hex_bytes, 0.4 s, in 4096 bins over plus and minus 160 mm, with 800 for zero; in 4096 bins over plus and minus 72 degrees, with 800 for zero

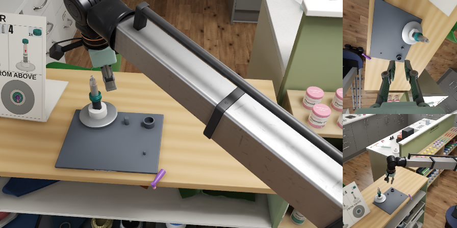R -140 543 673, 4 98 19, -29 -17 94, 23. Camera 762, 1 70 72, 100 -2 0

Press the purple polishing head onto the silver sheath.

73B3839D775475D60EC1E
